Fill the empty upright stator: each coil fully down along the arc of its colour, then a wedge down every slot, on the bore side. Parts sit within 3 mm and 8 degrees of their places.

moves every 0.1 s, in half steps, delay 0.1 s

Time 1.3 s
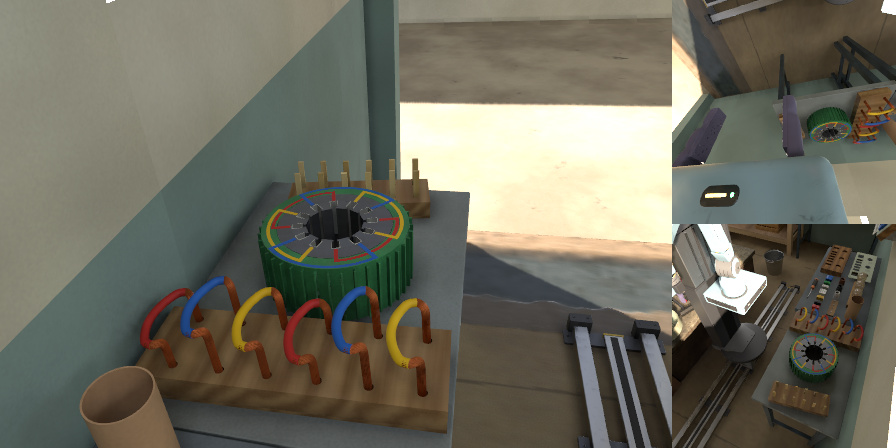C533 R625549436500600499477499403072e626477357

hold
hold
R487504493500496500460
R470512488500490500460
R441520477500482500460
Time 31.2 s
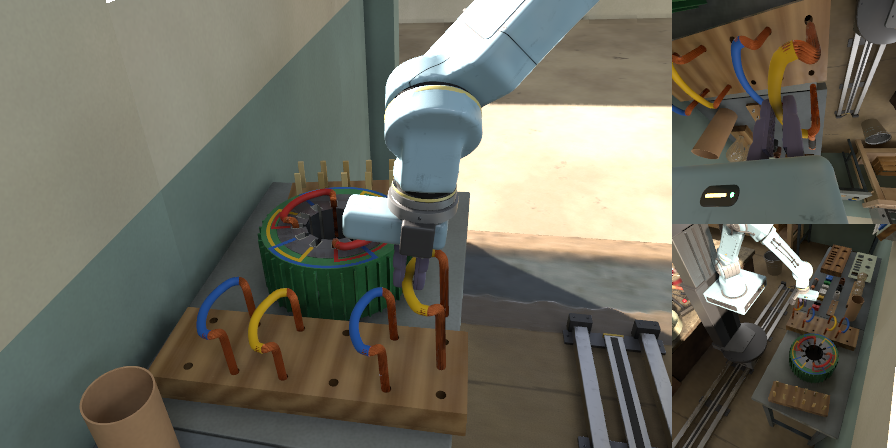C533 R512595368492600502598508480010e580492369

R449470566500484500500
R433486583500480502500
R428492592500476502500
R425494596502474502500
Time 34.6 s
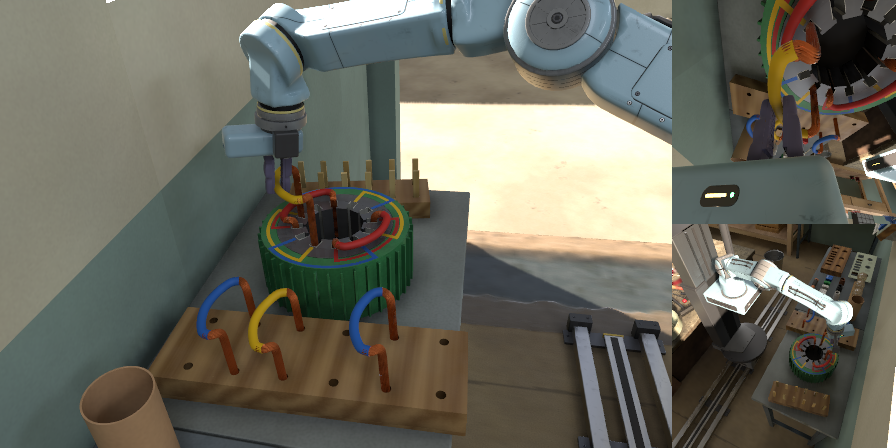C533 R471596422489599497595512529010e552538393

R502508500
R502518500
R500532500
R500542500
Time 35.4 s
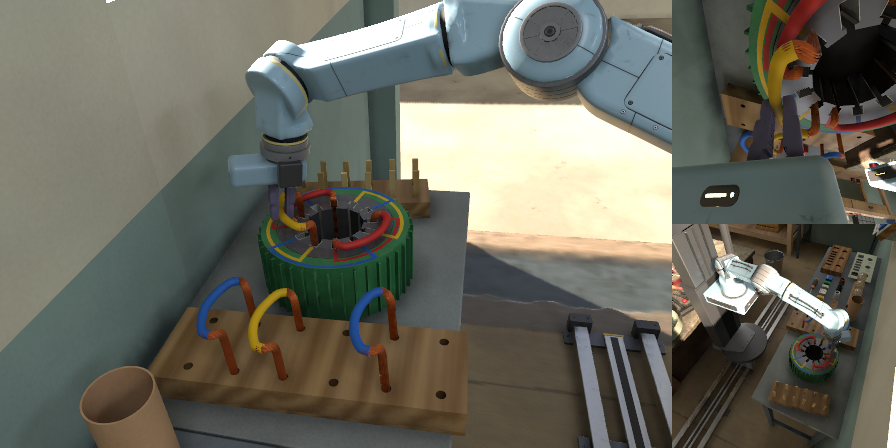C533 R471608422489599497595512529010e552541395

R502512500
R500506500
R500502500e503506507
R500500500
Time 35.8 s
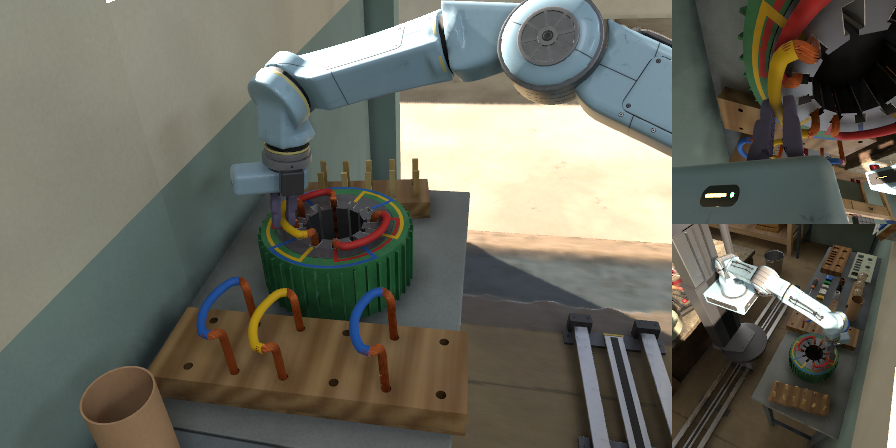C533 R471611422489599497595512529010e552543395

hold
hold
R498500500500500502510
R500500500500500502507
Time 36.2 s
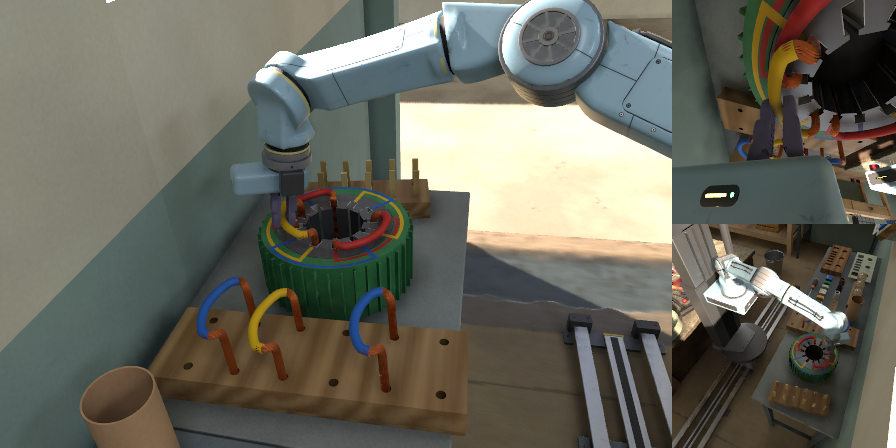C533 R471611422489599497595512529010e552543396

R500500500
hold
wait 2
R504486501
R508470501500500500508
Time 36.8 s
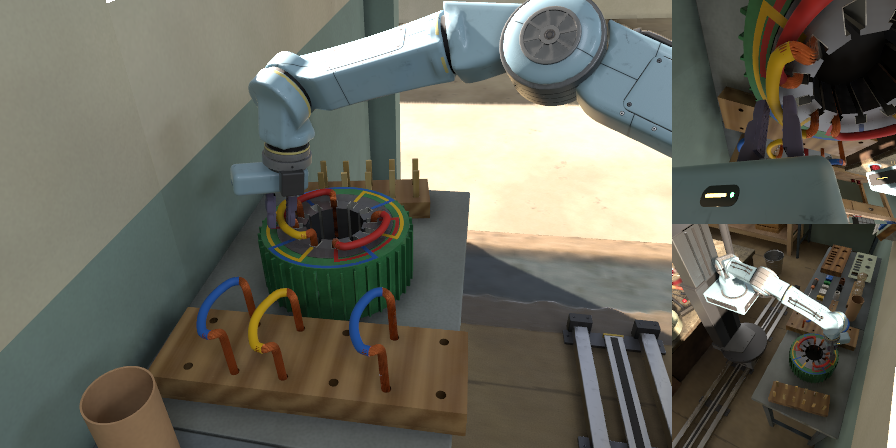C533 R471610422488599497595512529017e553543396

R507462493500504498500
R500468478500508498500
R492482444501516496500
R490494413501526492500
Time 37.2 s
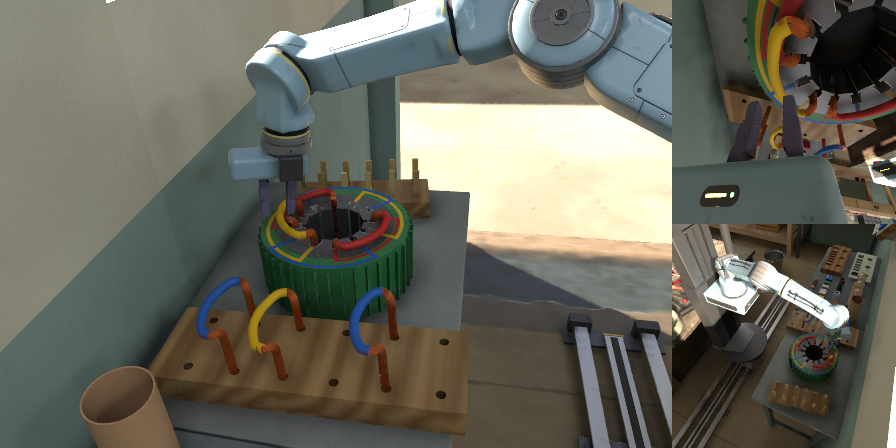C533 R471603419489599498596512524025e554538395

R487500386500536490500
R485504375500540490500
R487508377500538490500
R487512388500536492500
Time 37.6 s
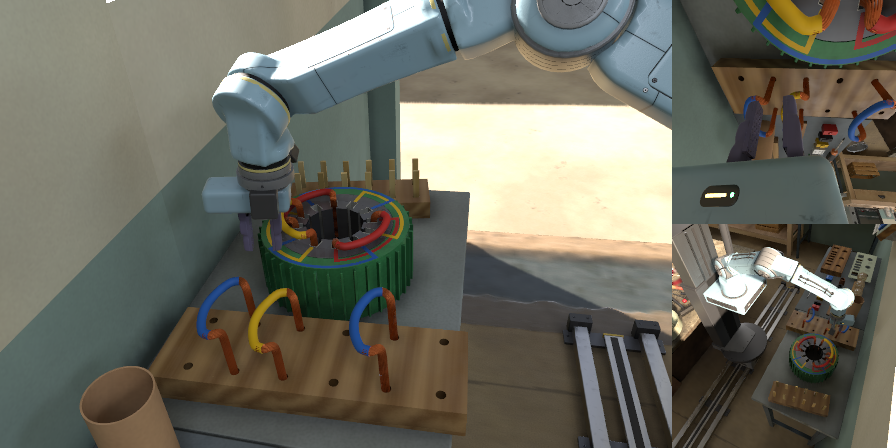C533 R469603394496600500600504498025e550530384

R490522415499528494500
R494528446499518496500
R497528475
R499518494
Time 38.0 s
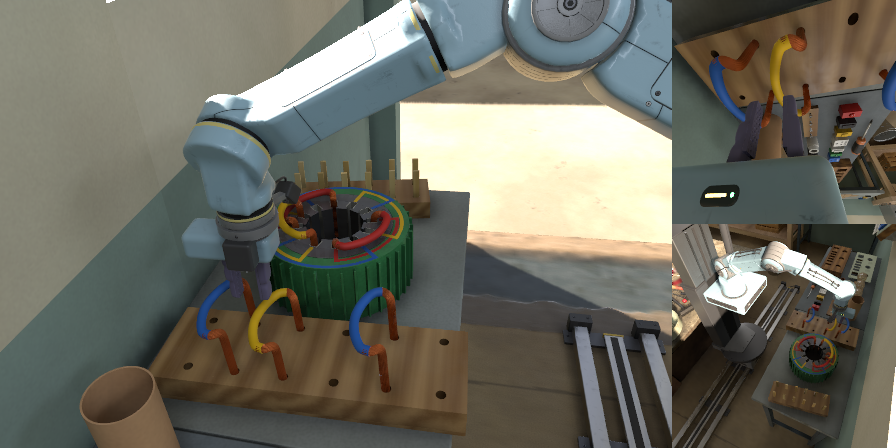C533 R467609378500600500598500480025e545529374

R500508498
R500502500
hold
hold
hold
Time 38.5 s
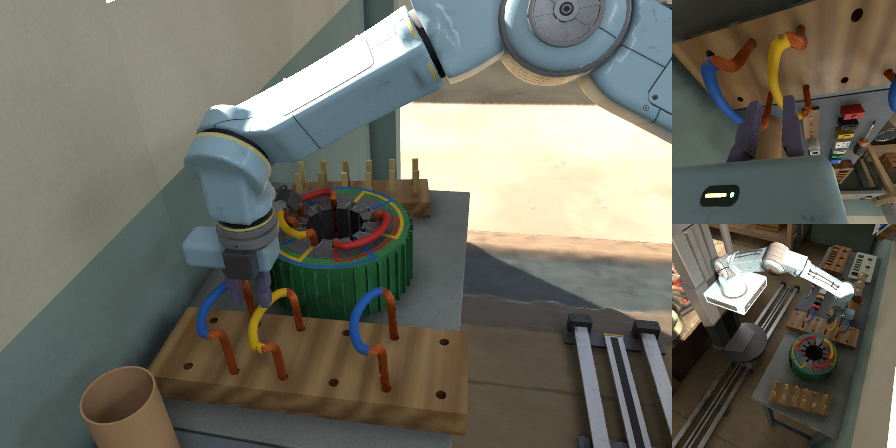C533 R467610377500600500598500480025e544530374

R498508500
R498516500
R498526500
R498528500500502500500
R496524499
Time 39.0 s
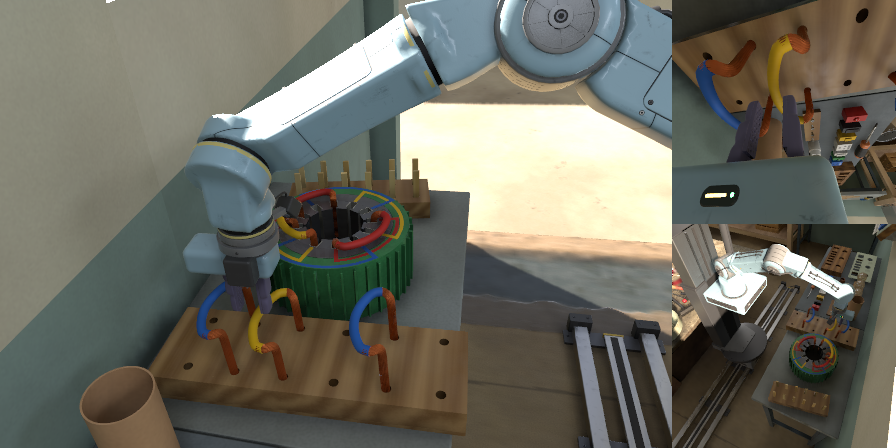C533 R467613377500600500598500480025e543532374

R496518501500500500500
R498510502
R498504502
hold
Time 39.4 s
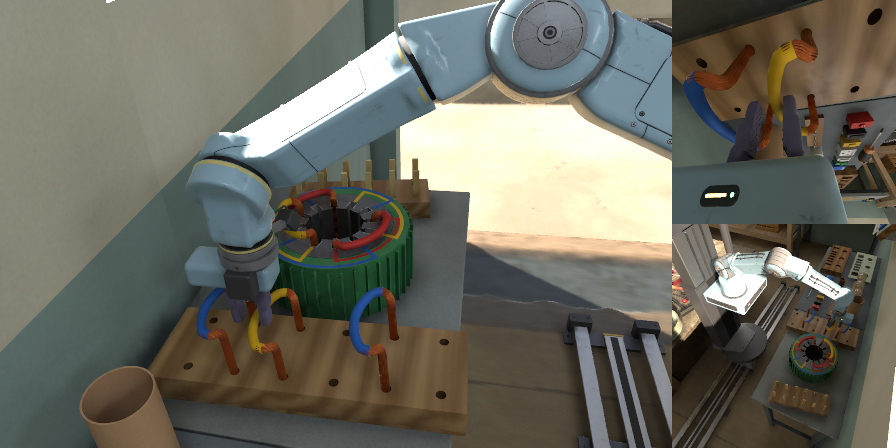C533 R466618377500600500598500480025e542534374

hold
R498502500500500500475
hold
hold
hold
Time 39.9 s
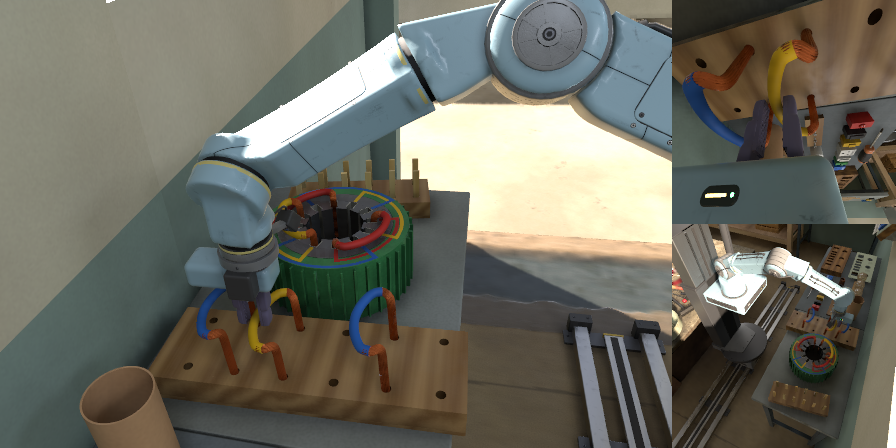C533 R466618377501600500598499480012e542535374

hold
hold
hold
hold
R498484500e505496505
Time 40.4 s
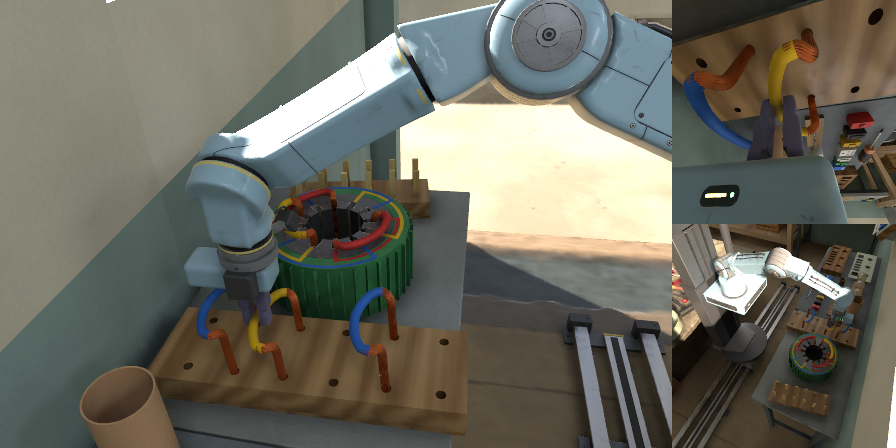C533 R466618377500600500598499480010e542535374

R498464500
R500440502
R500424500
R500406500
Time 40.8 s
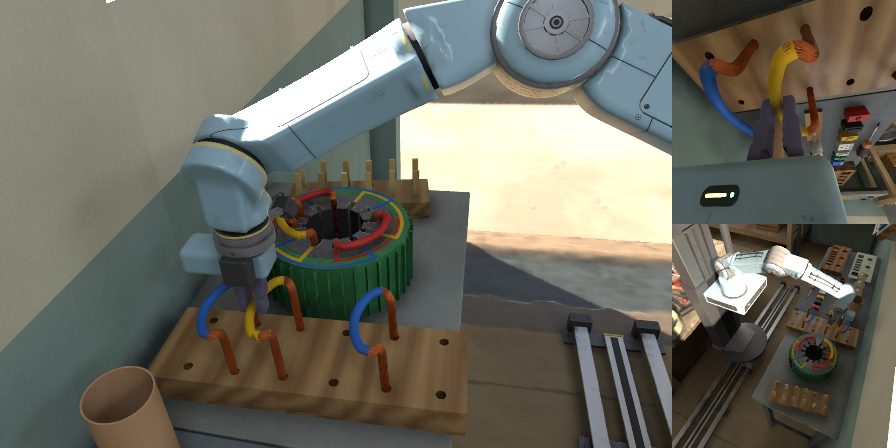C533 R466611377500600500598500480010e543532374

R501394504500504500500
R509408518500518500500
R518438536500536500500
R529460560500560500500
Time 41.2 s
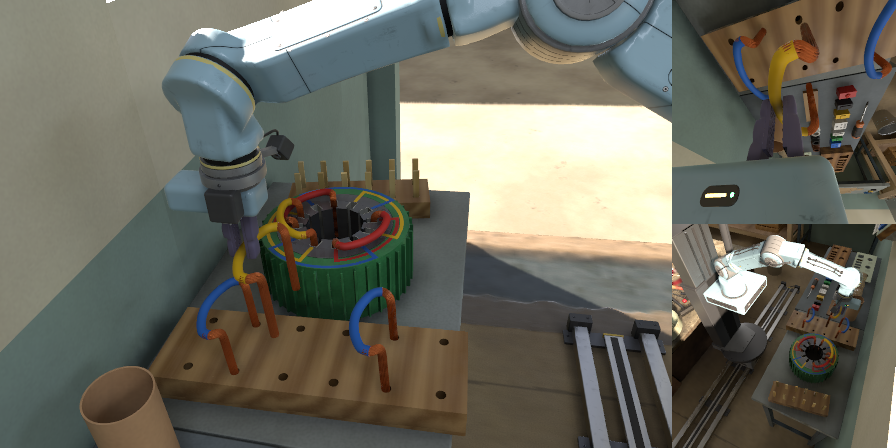C533 R466590379500600500597500474010e547524371

R538470576500578500500
R547478584500588500500
R550486583502590500500
R554492579502592500500
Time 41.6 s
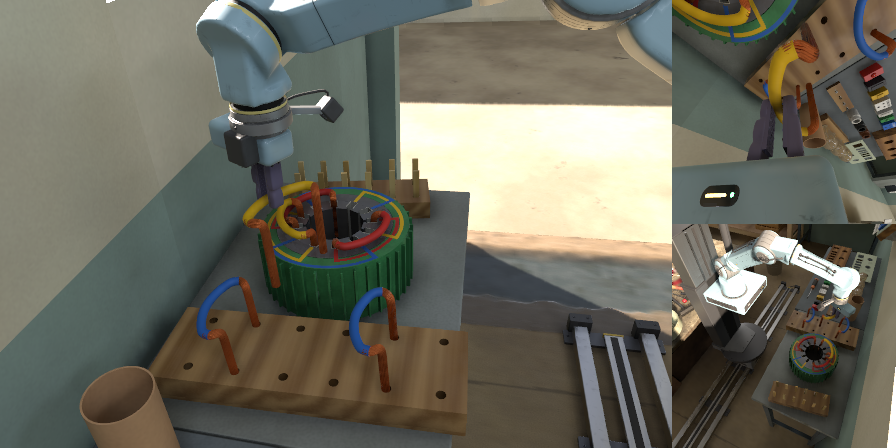C533 R474583394500600500569500428010e553518375

R557498574502592500500e536480525
R556498570502590500500e533482520
R557498566502592500500
R556498559500592500500
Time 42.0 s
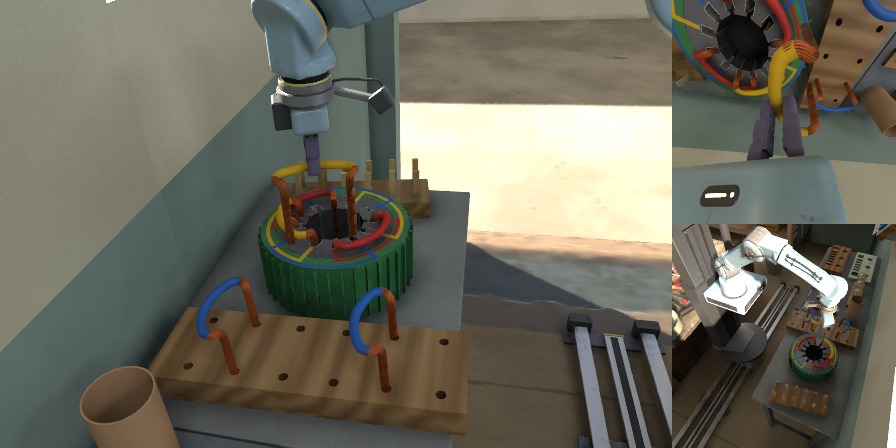C533 R486582411500600502506503400010e561513380

R554500557500592498500
R551498552500590498500
R548500546500590498500
R545500543500586498500
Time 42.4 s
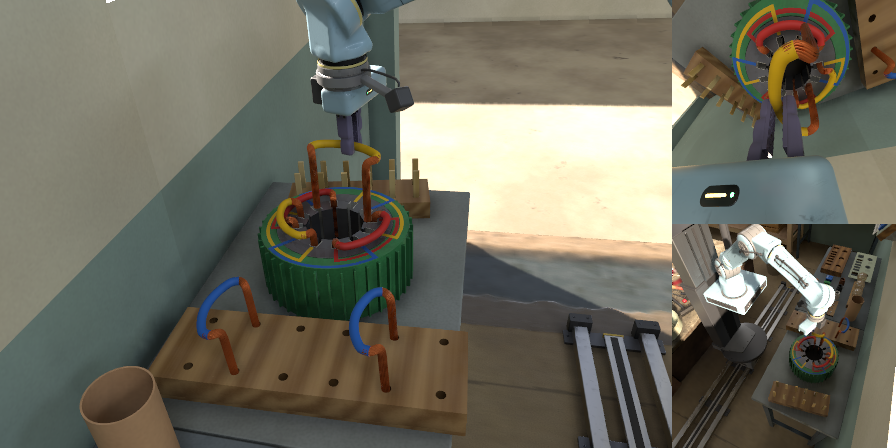C533 R498582423502600503441504420010e565510381

R536504537500578500500
R523516527500556500500
R515530515500534498500
R507536507500518498500
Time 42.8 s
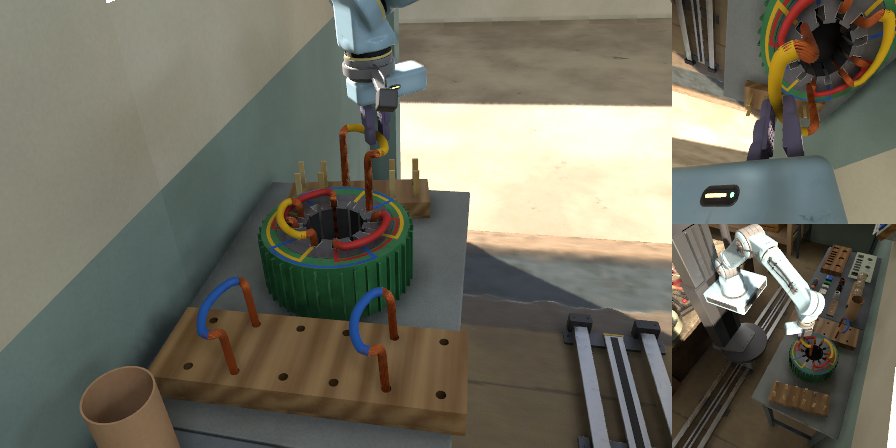C533 R506584431504600501407504464010e566510382

R504534503
R500522500
R500510500500500502500
R500502500
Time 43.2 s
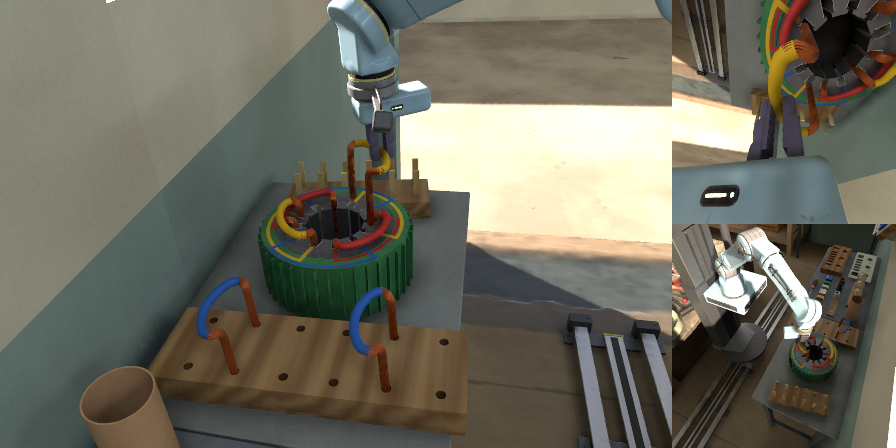C533 R507591433505600501404505471010e565512383

R500500500
hold
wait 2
R500500500
R500504502
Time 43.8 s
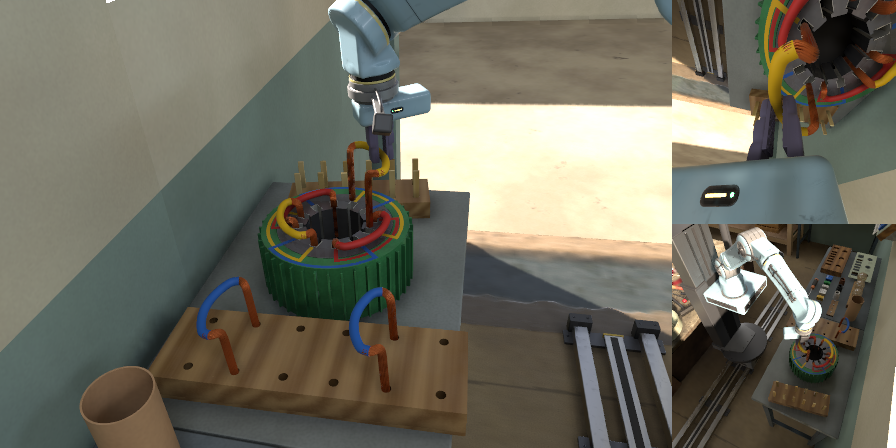C533 R507591432504600501404504471010e565512384

R498508502
R498510502
R498510500
R500510500
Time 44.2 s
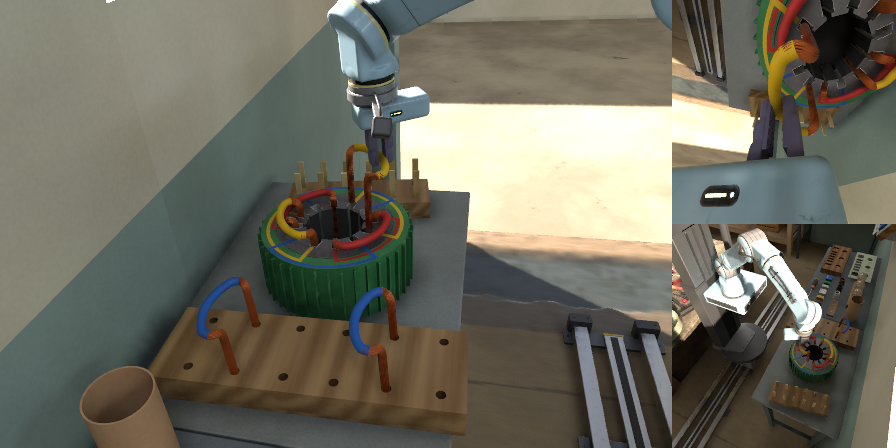C533 R506593433504600501404504471010e564513384

R500510500
R500508500
R500506500
R500504500
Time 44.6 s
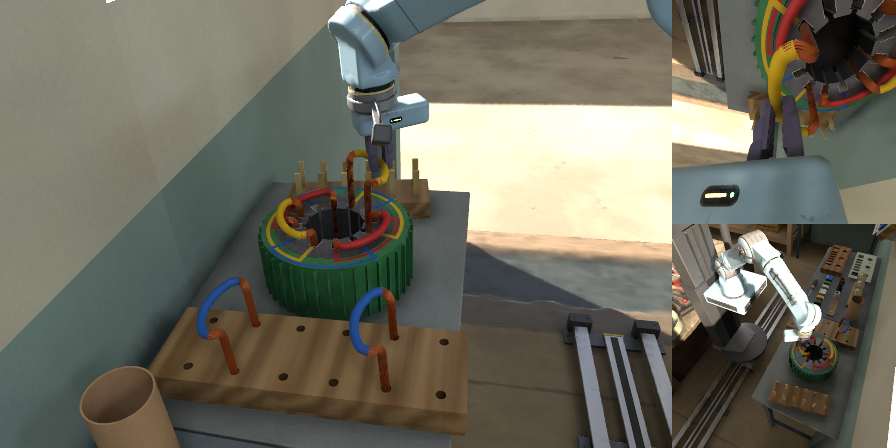C533 R506595433504600501404505471010e564514384

hold
hold
hold
R500508500
R500518500
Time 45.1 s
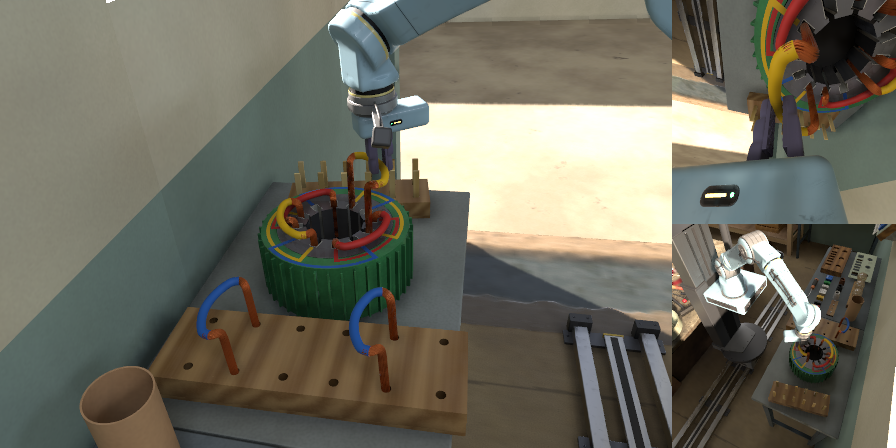C533 R506596433504600501404504471010e564514385

R500532500
R500542500
R500544500
R500538500
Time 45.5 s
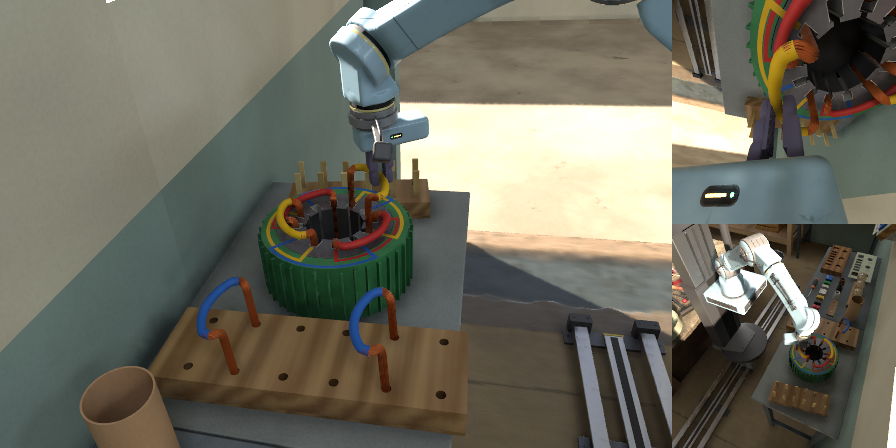C533 R506602433504600501404504471010e562517386

R500528500
R500520500
R500512500
R502506500
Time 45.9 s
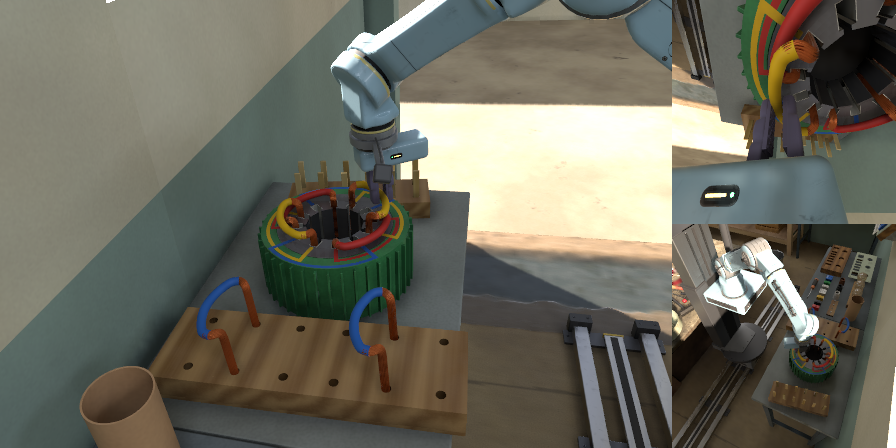C533 R506609433504600501404504471010e561519387

hold
R500502500
hold
hold
R500500500500500500500
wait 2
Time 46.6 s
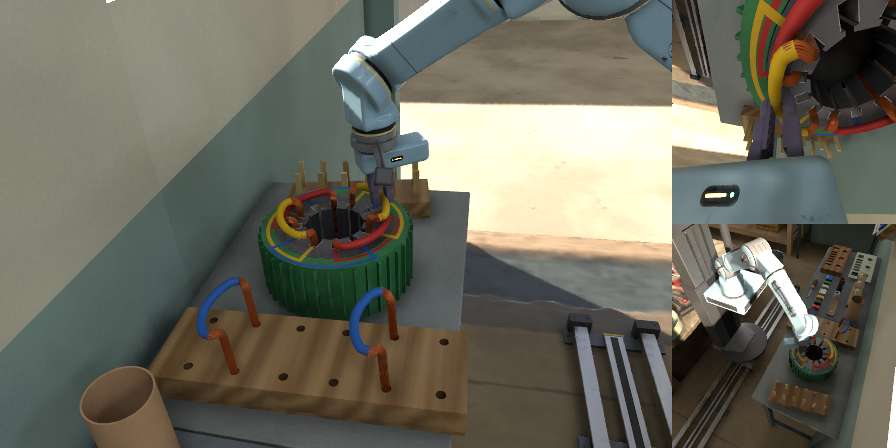C533 R506610433504600501404504471010e561519387

hold
R500500500500500500510
R500500500500500500507
hold
hold
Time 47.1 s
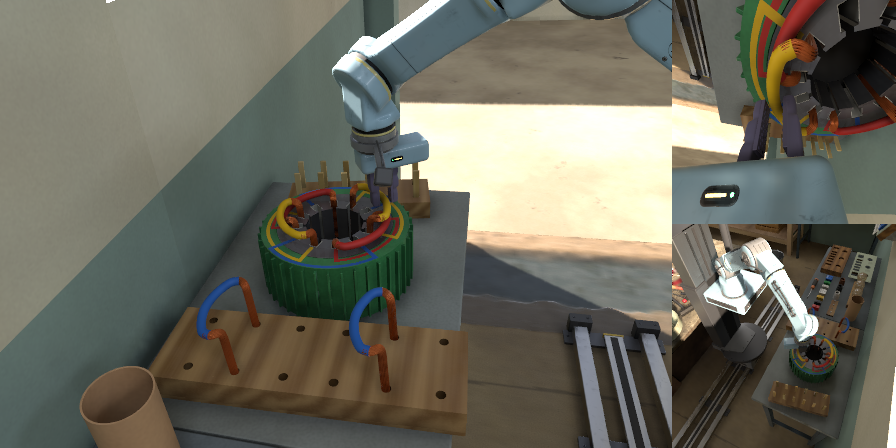C533 R506610433504600501404504471017e561519387

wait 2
R496486499500500498500
R494472497500498498508
R491462492500494500500
R488462488500484500500
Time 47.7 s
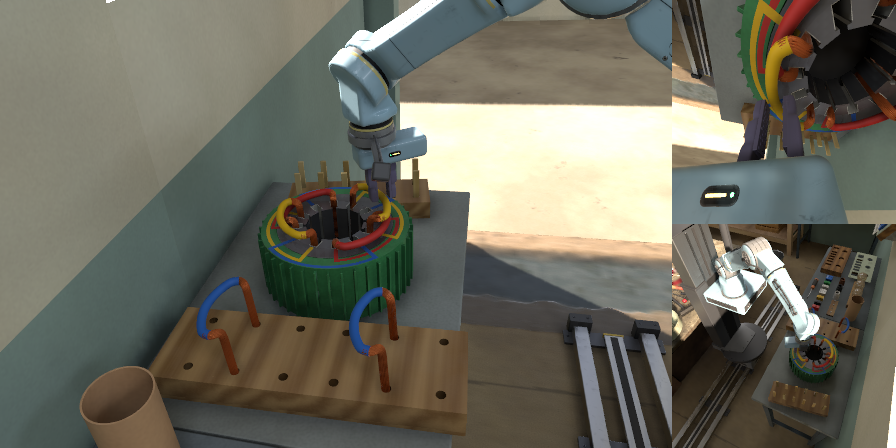C533 R506607432505600502405505471017e561518386

R473476472500462500500
R457490457500442500500
R443498445500424500500
R437502437500412500500
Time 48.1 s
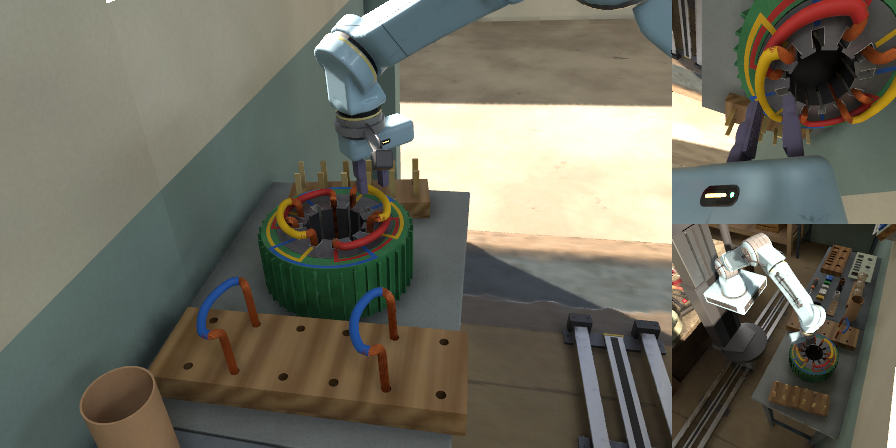C533 R500601427504600503416505447025e560517383

R435504435500410500500
R435504433500410500500
R435502435500408500500
R435502437500408500500
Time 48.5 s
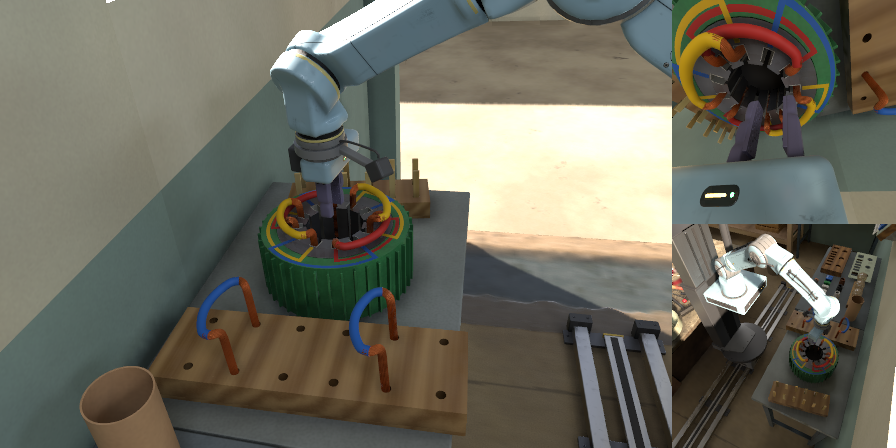C533 R486602413502600504467504406025e555520380

R435502437500408500500
R437502437500408500500
R436502439500408500500
R436502441500408502500
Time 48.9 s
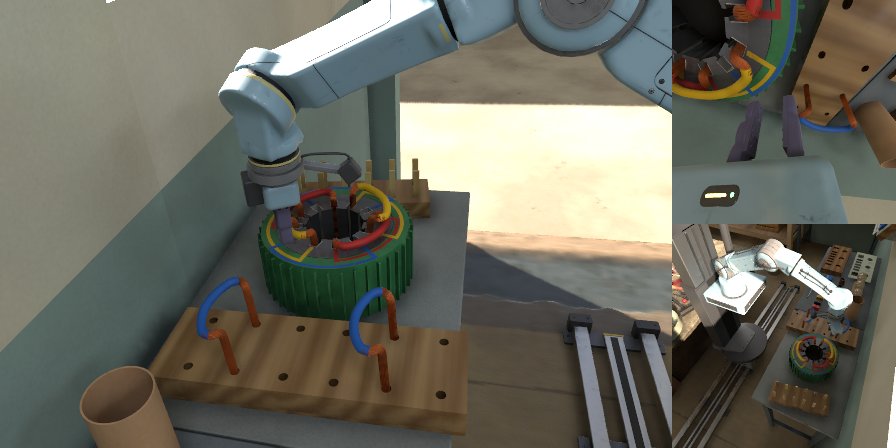C533 R472602398499600504536504407025e548526376

R437502443500410502500
R441502446500416500500
R448506453500428500500
R458510466500444500500
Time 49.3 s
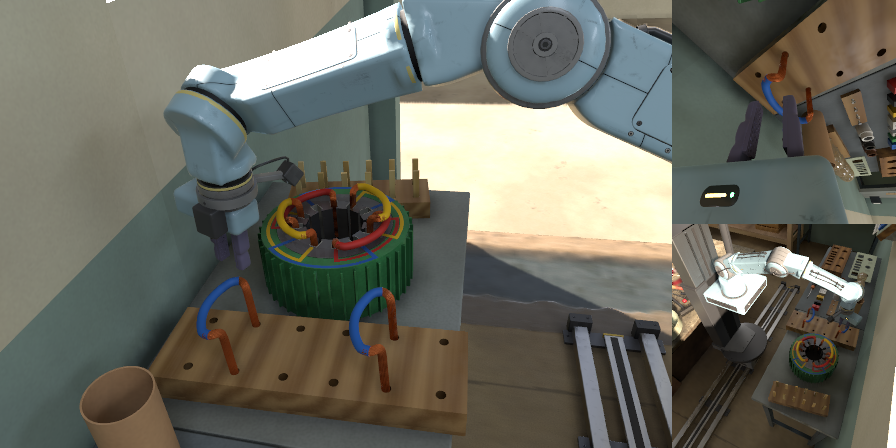C533 R458603386497600502587504450025e539537371

R473514479500464502500
R484518487500480500500
R493512497500490500500
R496510499
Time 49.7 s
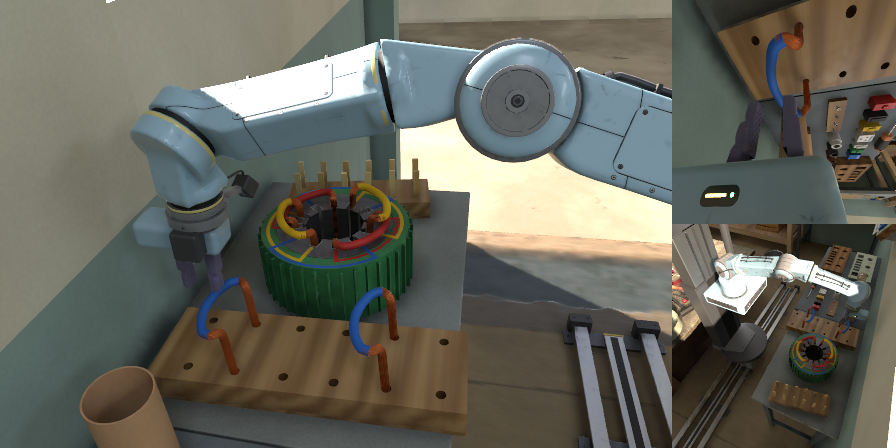C533 R452606380497600501598504478025e534546366

R500504500
hold
hold
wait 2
R500508500
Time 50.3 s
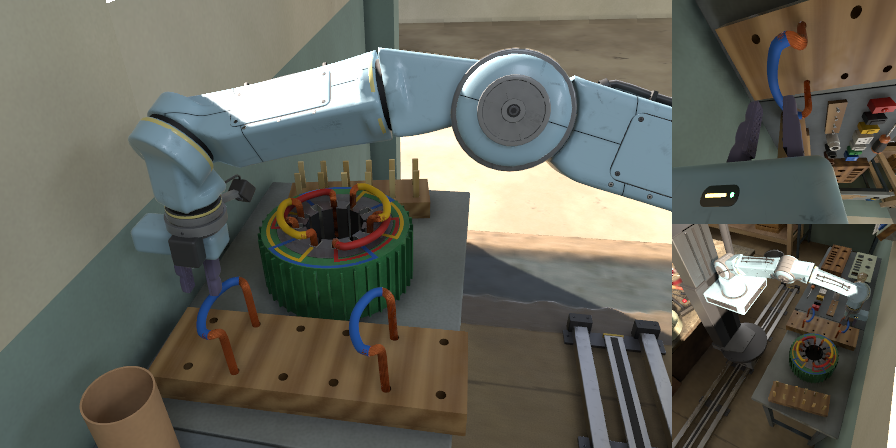C533 R451607380496600501598504480025e534547366

R498516500
R496526499
R496530499500498502500
R496526501
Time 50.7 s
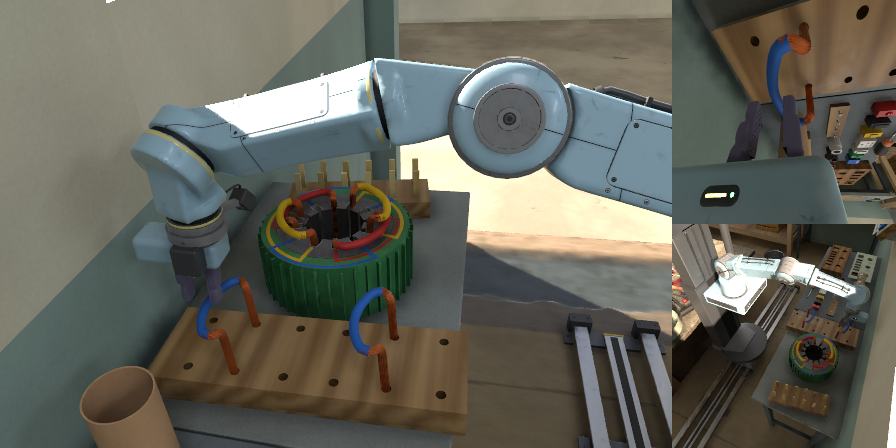C533 R451611380496600501598504480025e533549366

R496518501500500500500
R496510499
R498504500
R500502502
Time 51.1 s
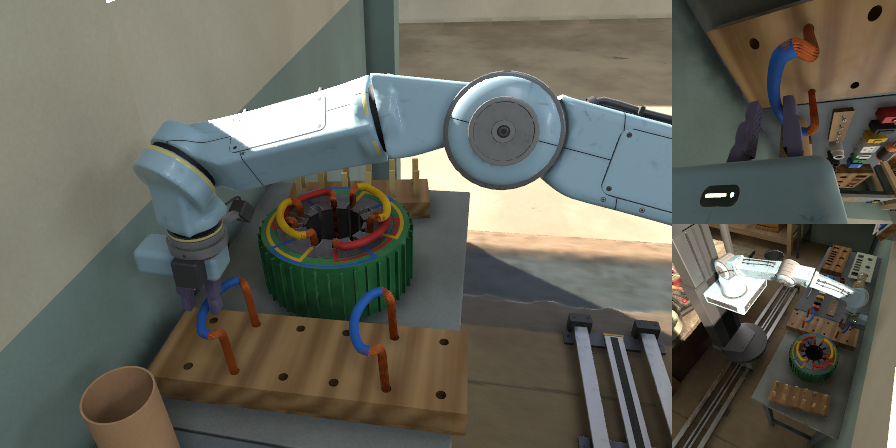C533 R450614380496600501598504480025e532551366

hold
R500502502500500500475
hold
R498500500
hold
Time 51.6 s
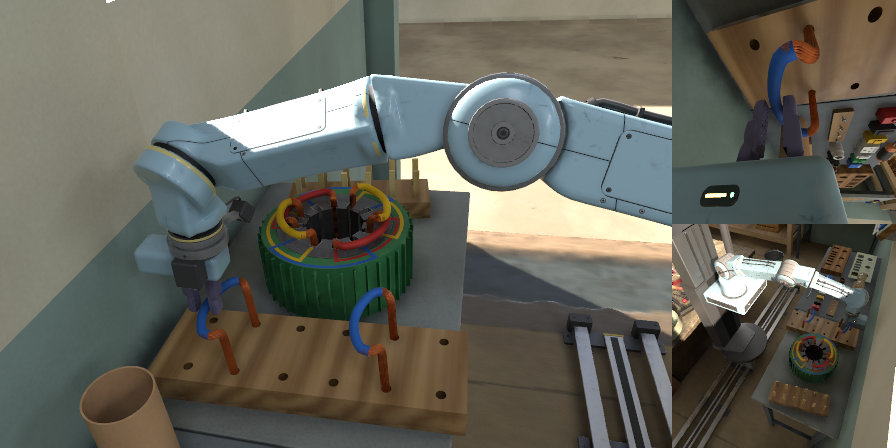C533 R450615380496600501598504480012e532552366

hold
hold
R500500500
hold
hold
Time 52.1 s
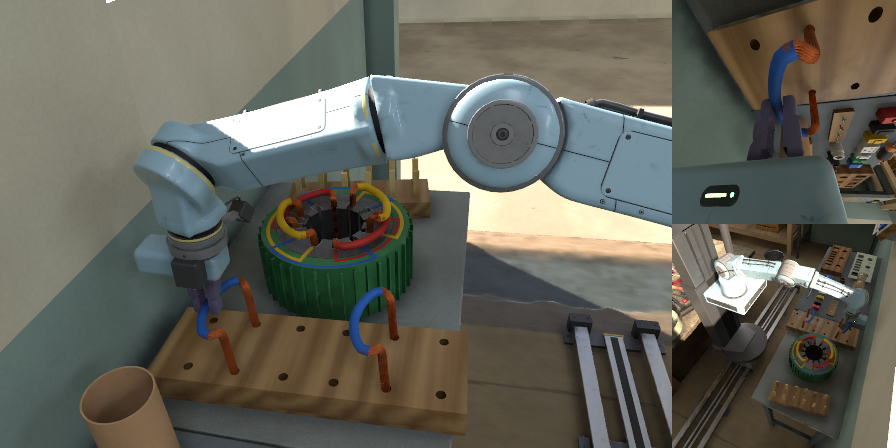C533 R450615380496600501598504480010e532552366

R500484500
R500464500
R500440500
R502424498
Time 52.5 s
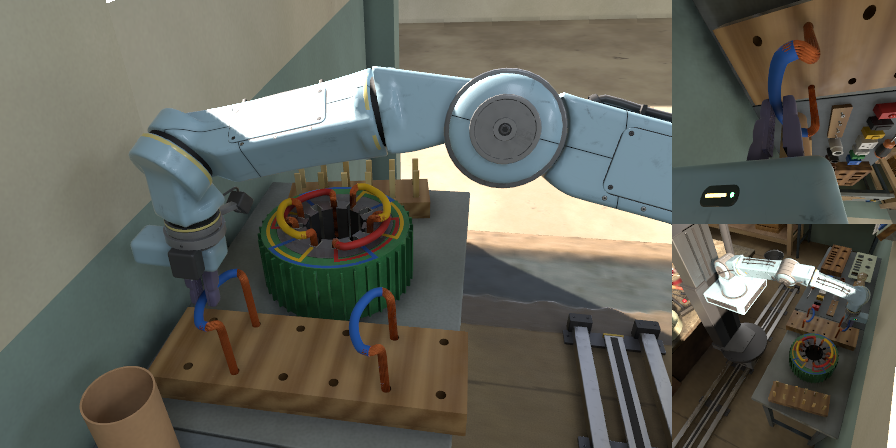C533 R450610380496600501598504480010e532551366

R509404498
R518394501500504500500
R525406519500514500500
R530434544500528500500
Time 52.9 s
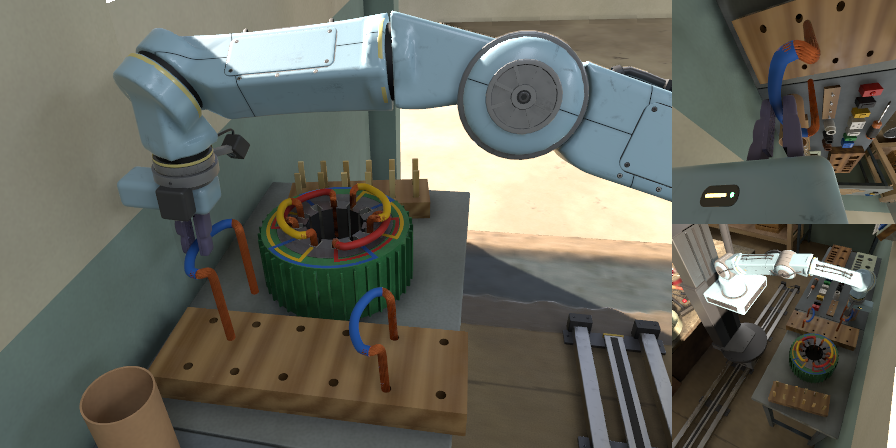C533 R452589380495600501597505478010e534542364

R536456580500550500500
R547466609502568500500
R560480625502578502500e545472565
R573490630502584502500
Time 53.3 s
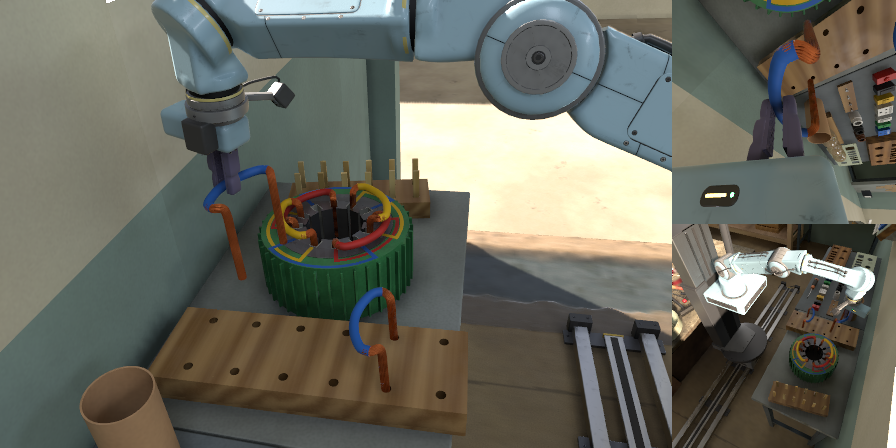C533 R461580399496600504580506441010e539536370

R582494627502586502500
R583498620502586500500
R584498616502586500500
R580498607502580500500
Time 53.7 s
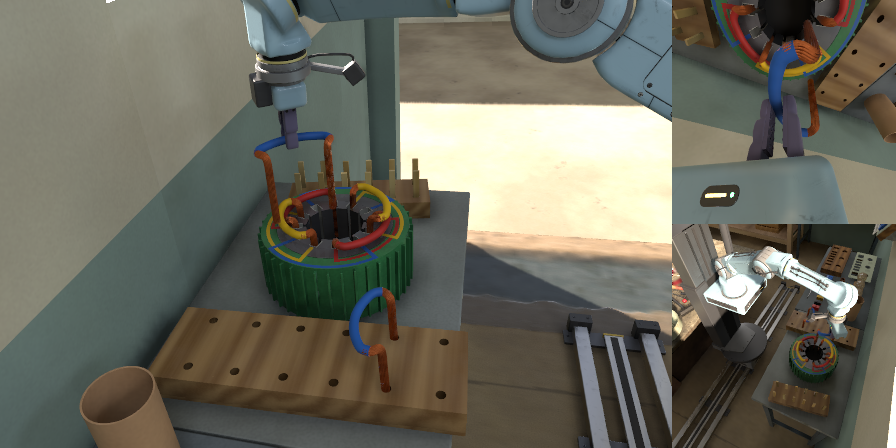C533 R478579427498600507527507404010e551529384

R568506584502566500500
R551514563502552500500
R531530538500532498500
R515542517500516498500
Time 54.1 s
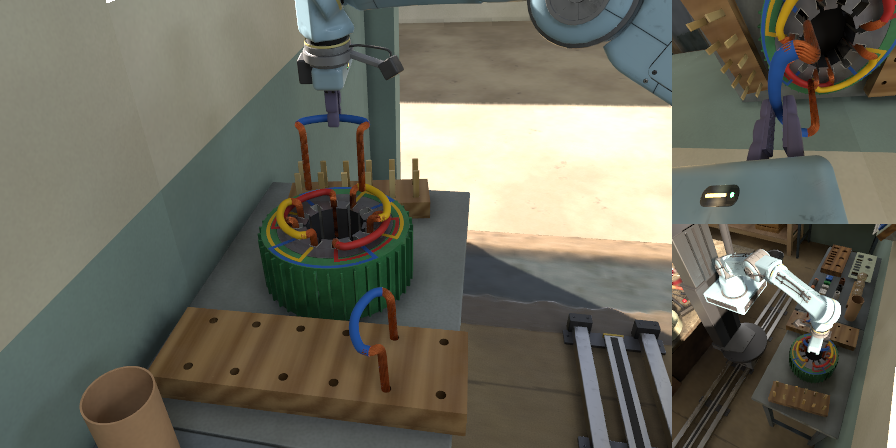C533 R492581444501600509482509402010e558528392

R505538507
R502518502
R500506500
hold
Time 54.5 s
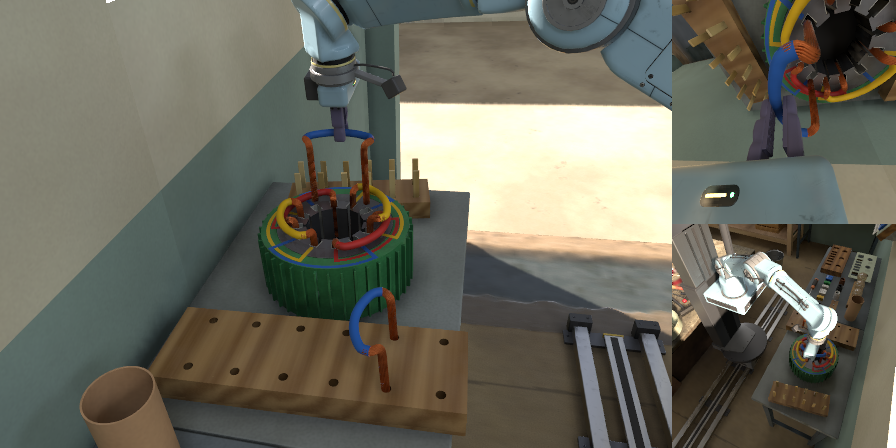C533 R493588446502600509478509403010e558530394

hold
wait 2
R500502498
R500506498498500502500
R500508500
